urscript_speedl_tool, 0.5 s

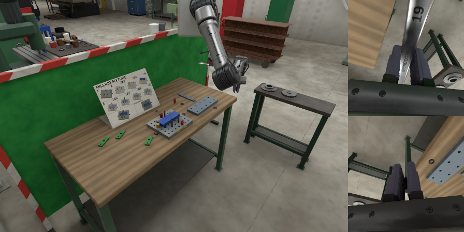R 384 613 1178, 0 100 0, -100 0 9, 8. L 326 665 1752, 0 100 0, 47 0 88, 19. Base. Camera 1739, 0 57 82, 100 1 0

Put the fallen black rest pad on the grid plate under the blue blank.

speedl(in_tool([0.000, 0.000, 0.000, 0.00, 0.00, 0.00]), a=5) # right
rq_move(254) # right
speedl(in_tool([0.000, 0.000, 0.000, 0.00, 0.00, 0.00]), a=5) # left
rq_move(255) # left
set_base([-0.157, -0.196, 0.000])
